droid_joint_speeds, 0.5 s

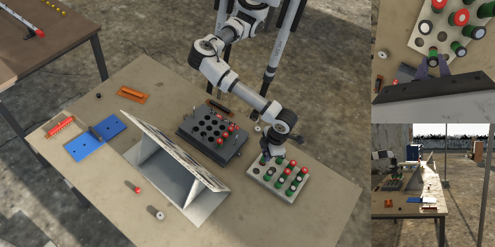R joints 18 100 -99 97 -81 80 -42, 699 264 880, 0 0 -100, 87 50 0, 25. Torso joints 624. Base. Camera 1340 180 1839, -54 -22 -81, -42 91 3

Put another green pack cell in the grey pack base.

[0.32, 0.23, 0.28, 0.13, 0.25, 0.21, -0.16, 1.00, 0.000, 0.000, 0.000, 0.000]
